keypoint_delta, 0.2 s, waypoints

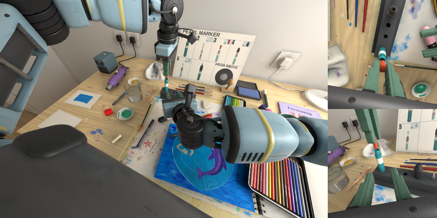R 37 309 334, -16 25 95, 98 -2 17, 32. L 13 266 428, 1 100 1, -34 1 -94, 12. Base. Head 26 51. Camera 409, 0 77 63, 100 0 0

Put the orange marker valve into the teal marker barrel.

R500500500 L500510500503499512495499490 B500500500 E500500
